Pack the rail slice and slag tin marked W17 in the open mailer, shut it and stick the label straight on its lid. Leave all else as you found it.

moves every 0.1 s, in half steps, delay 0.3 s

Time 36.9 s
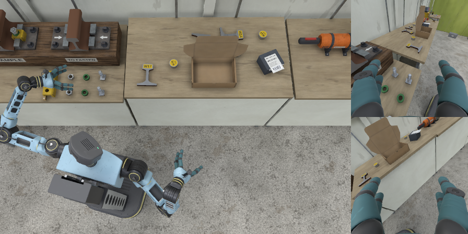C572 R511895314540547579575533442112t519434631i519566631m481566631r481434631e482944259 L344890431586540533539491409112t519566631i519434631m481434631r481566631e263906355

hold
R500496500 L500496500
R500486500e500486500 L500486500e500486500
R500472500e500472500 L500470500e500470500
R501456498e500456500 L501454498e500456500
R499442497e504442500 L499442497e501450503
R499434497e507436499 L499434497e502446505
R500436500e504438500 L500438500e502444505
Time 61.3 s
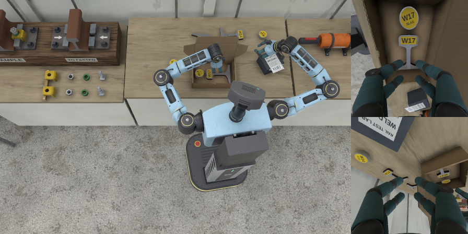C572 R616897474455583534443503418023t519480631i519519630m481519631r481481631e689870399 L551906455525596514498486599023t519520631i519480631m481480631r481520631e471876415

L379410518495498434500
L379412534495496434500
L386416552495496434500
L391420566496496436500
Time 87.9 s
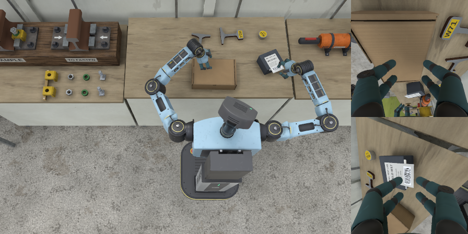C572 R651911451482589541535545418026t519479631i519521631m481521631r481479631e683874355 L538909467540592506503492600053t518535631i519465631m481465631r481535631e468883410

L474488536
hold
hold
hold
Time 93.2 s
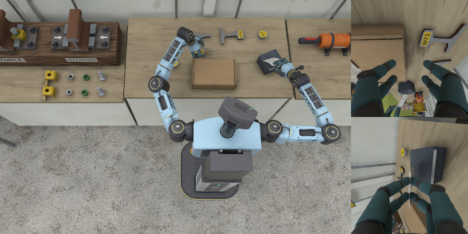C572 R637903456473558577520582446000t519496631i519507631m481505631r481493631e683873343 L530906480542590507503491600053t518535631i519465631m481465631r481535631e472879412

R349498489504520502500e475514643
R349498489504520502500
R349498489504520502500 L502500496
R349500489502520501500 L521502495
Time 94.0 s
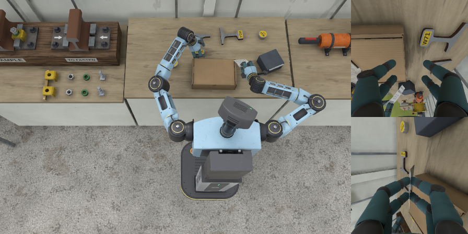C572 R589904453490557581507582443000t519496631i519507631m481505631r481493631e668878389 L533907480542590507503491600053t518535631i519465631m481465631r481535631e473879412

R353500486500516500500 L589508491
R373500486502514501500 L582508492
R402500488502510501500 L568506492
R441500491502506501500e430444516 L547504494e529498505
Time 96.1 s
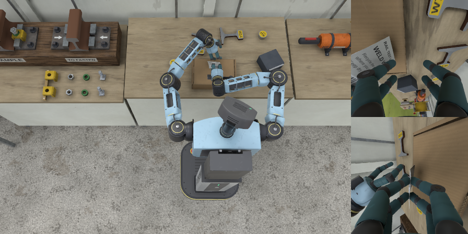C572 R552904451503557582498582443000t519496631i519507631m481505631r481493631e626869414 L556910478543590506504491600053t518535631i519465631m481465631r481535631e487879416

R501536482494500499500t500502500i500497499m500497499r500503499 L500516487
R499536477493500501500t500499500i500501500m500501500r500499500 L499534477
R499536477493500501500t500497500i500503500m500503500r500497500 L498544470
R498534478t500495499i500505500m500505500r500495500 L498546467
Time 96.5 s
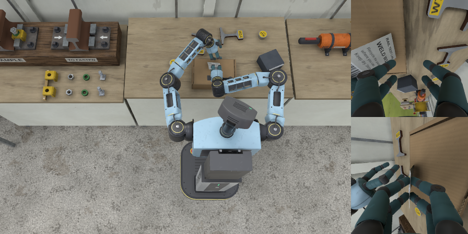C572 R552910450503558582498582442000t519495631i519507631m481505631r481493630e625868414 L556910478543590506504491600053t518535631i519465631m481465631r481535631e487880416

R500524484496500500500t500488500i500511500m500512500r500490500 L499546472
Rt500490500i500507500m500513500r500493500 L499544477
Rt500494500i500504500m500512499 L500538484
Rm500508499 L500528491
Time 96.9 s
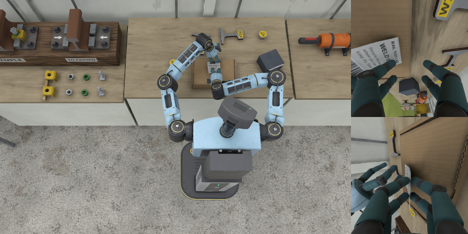C572 R552915447503560580498580440002t519492631i519510631m481507631r481490631e625870414 L556916474543590507503491600053t518535631i519465631m481465631r481535631e483883415

R501500494
R499500490m500501500 L500522500i500496501
R498500487m500499500e496492500 Li500494502
R497500485m500498500e496486500 Li500493503
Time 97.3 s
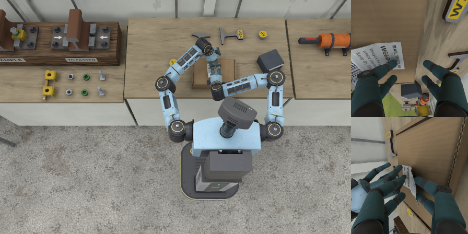C572 R552916446503561579498579439018t519483631i519517631m481521631r481484631e625871414 L556920471543590506503491600050t518535631i519468630m481465631r481535631e481886414

R497498485m500497499e496482500 Li500493503
R498498483m500497499e494480499 Li500492503
R496498482m500497499e494482499 Li500491504
R497498480m500497499e494492499 Li500491504
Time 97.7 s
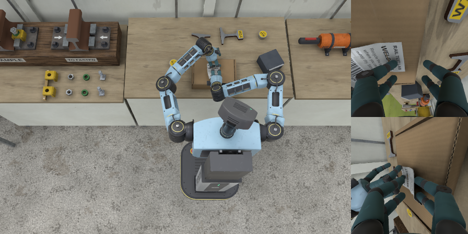C572 R552917445504561579498579439018t519483631i519517631m481521631r481483631e624870414 L556921471543590505504493600050t518535631i519469629m481465631r481535631e481886414

R495498479m500497499 Li500490504
R496496478
R499500486m500500501e494492499 Li500488503
R499502488e494486499 Li500486503
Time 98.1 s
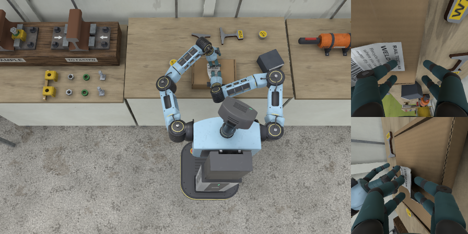C572 R552917443504561579498579439018t519483631i519517631m481517631r481483631e623868414 L556921471542590505504493600050t518535631i519469630m481465631r481535631e481886414

R500502491 Li500485503
hold
Li500484502
Li500483502
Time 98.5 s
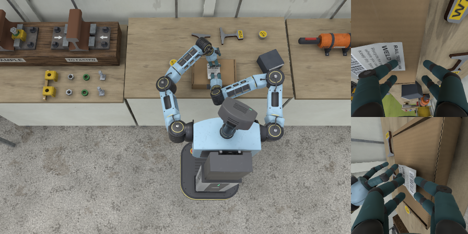C572 R552917440503561579498579439018t519483631i519517631m481517631r481483631e622866414 L556920471543590505504493600049t518535631i519469631m481465631r481535631e482886414

hold
Li500482502
Li500481501
hold
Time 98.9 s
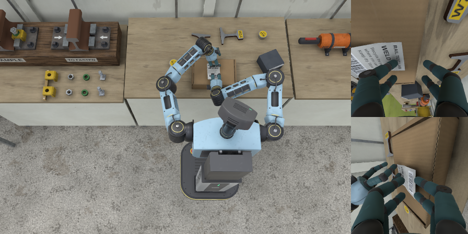C572 R552917439503561579498579439018t519483631i519517631m481517632r481483631e622866414 L556920471543590505504493600050t518535631i519469631m481465631r481535631e482886414

R499500502 Li500480501
Li500480501
Li500479501
hold
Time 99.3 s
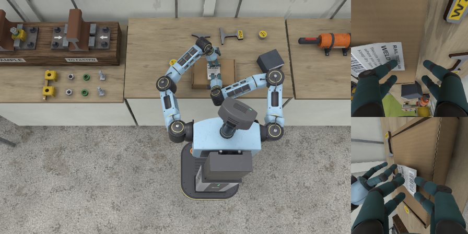C572 R552917439503561579498579439018t519483631i519517631m481517632r481483631e622866414 L556920471543590505504493600050t518535631i519468631m481465631r481535631e482886414

L501524498i500478500
hold
Li500477500
hold
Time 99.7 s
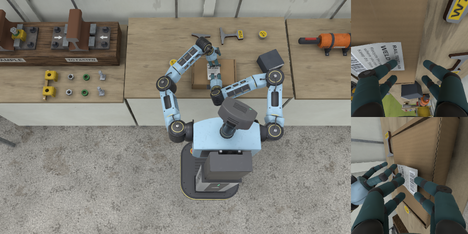C572 R552917440503561579498579439018t519483631i519517631m481517632r481483631e622866414 L556920471543590505504493600050t518535631i519468631m481465631r481535631e482886414

Li500476500
hold
Li500475500
hold
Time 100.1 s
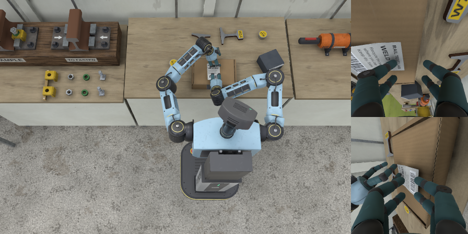C572 R552917440503561579498579439018t519483631i519517631m481517632r481483631e622866414 L556920472543590505504493600051t518535631i519468631m481465631r481535631e482886414

Li500474500
hold
hold
Li500473500
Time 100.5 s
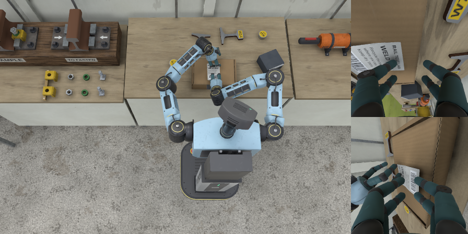C572 R552917440503561579498579439018t519483631i519517631m481517632r481483631e622866414 L556920472543590505504493600051t518535631i519467631m481465631r481535631e482886414

hold
Li500472499
hold
Li500472499
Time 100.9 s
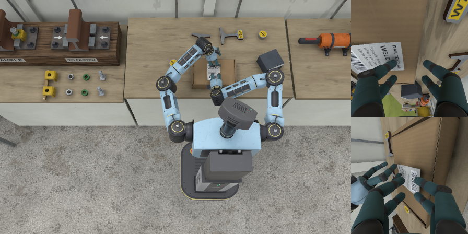C572 R552917440503561579498579439018t519483631i519517631m481517632r481483631e622866414 L556920472543590505504493600051t518535631i519467631m481465631r481535631e482886414

hold
Li500472499
Rt500495500i500505500m500505499r500495500 L500522496503500499500t500495500i500489502m500505500r500495500
R502496483t500494500i500506500m500506499r500494500 L499506488491500500500i500500501
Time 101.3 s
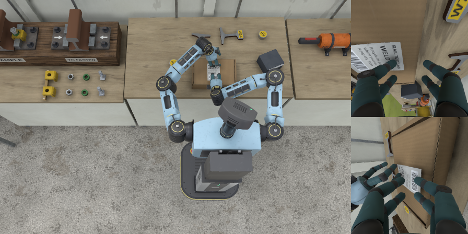C572 R552917440503561579498579439018t519483631i519517631m481517632r481483631e622866414 L556920472543590505504493600051t518535631i519467631m481465631r481535631e482886414

R508490464496498498500e497480496 L501486478481500501500t500495499i500503500m500505500r500495500
R531476451486494497500m500503500e527456487 L499470461482500499500i500502500m500503500r500497500
R558460447474490493500 L499460443489500499500t500494499i500508499m500508499r500492499
R583442443463484489500 L499474436t500492498i500514497m500513497r500487497
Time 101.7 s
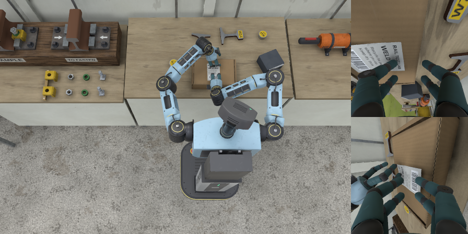C572 R552917438503561579498579439026t519479631i519521631m481521631r481479631e622865414 L556921471542591502504496600044t518531631i519471631m481469631r481531631e483886414

R598430442455482487500 L500498441t500501500i500499500m500500501r500500501
R598426446449480486500 L500522462t500504501i500495501m500496501r500504501
R594426453446478487500 L500540479
R583438477447480489500 L498540492
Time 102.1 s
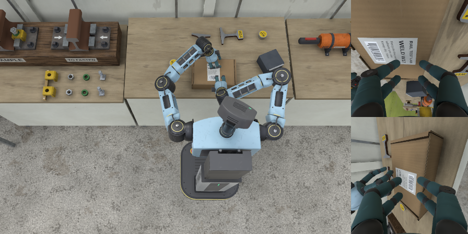C572 R561910430501572569505569428030t519477631i519523631m481523631r481478631e636858409 L556916462542591497503502600029t518524629i519478630m481478630r481522630e478885413

R571456504452482492500 L498530495
R555482537462484498500
R542504561476488503500 L499512497
R536520576487490507500 L500498496t501499501
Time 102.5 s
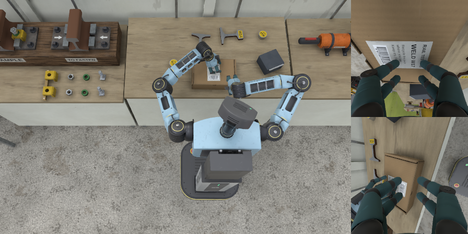C572 R576900423500589546519545413030t519477631i519523631m481523631r481477631e653857400 L556921459542591497503502600040t518528631i519472631m481472631r481528631e476888412

R534526580498492508500 L500486491
R538518568504490509500 L499482472
R540506551510488510500 L498486453
R532496529 L498502453
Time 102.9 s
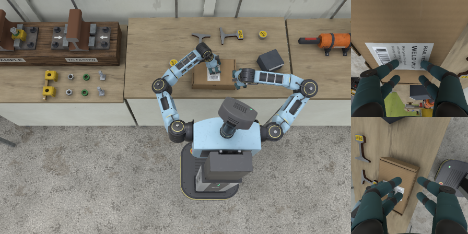C572 R583900433496595532525532409030t519477631i519523631m481523631r481477631e659862397 L556921459542591497504501600041t518530631i519472631m481472631r481528631e476888412

R517496514507494504500 L498520465
L500526484
L498524495
L499516497
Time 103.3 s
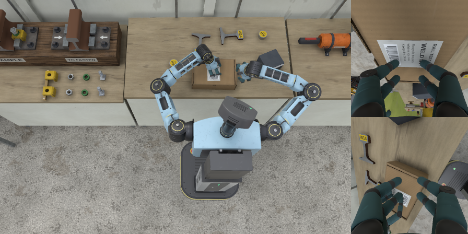C572 R589901441489593535528537411030t519477631i519523631m481523631r481477631e664865393 L556920453542591497503502600041t519529631i519472631m481472631r481528631e472889410

L499510497
L499496497
L499478497
L499456497
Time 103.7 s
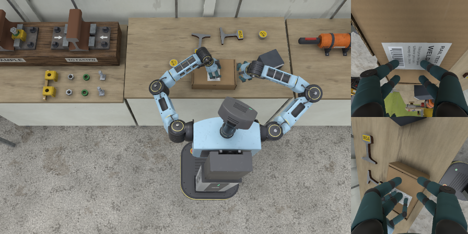C572 R589901441489593536529538412030t519477631i519523631m481523631r481477631e664865392 L556921452542591498504501600041t518529631i519472631m481472631r481528631e472889410

L496436498
L480422498
L457414499
L433412502
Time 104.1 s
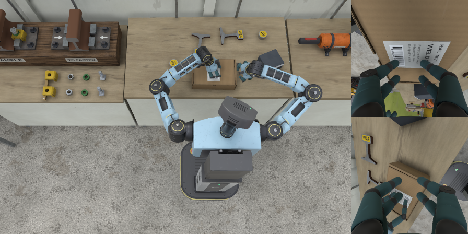C572 R589901442489593536529538412030t519477631i519523631m481523631r481477631e664865392 L555917452542591496504502600041t519529631i519472631m481472631r481528631e472887411

L418414501
L420428500
L435442499
L459464500
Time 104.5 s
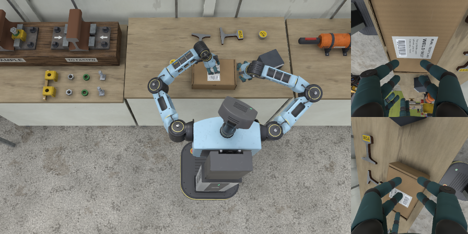C572 R589901442489593536529538412030t519477631i519523631m481523631r481477631e665865392 L548904452542591496503502600041t519529631i519472631m481472631r481528631e468881410

hold
hold
hold
hold
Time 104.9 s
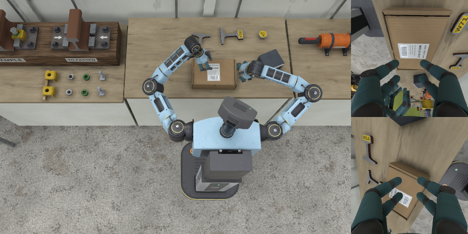C572 R589901442489593536529538412030t519477631i519523631m481523631r481477631e665865392 L538895452543590496504502600041t519529631i519472631m481472631r481528631e464878408

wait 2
L499500497
hold
R500500496
L499500497
R498498495
L499500497
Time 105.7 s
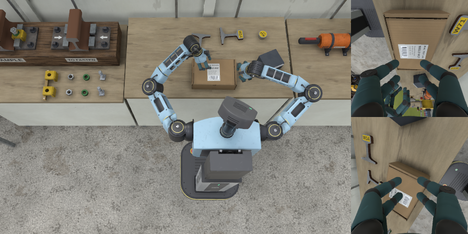C572 R589901442489593536529538412030t519477631i519523631m481523631r481477631e665865392 L538894452542591496504503600041t519529631i519472631m481472631r481528631e464878408

R499498497
hold
hold
hold
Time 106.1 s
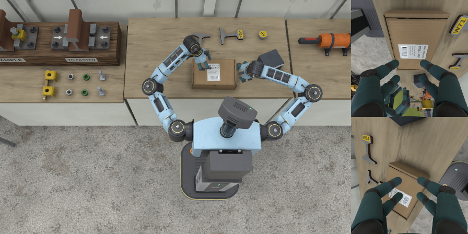C572 R589901441489593536529538412030t519477631i519523631m481523631r481477631e665865392 L538895452542591496504503600041t519529631i519472631m481472631r481528631e464878408

hold
hold
hold
hold
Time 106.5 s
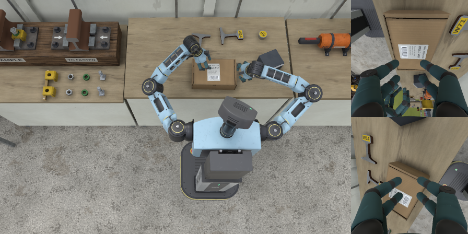C572 R589901441489593536529538412030t519477631i519523631m481523631r481477631e665865392 L538895452542591496504503600041t519529631i519472631m481472631r481528631e464878408

hold
hold
hold
hold
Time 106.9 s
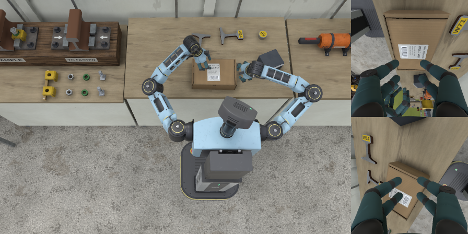C572 R589901441489593536529538412030t519477631i519523631m481523631r481477631e665865392 L538895452542591496504503600041t519529631i519472631m481472631r481528631e464878408

done
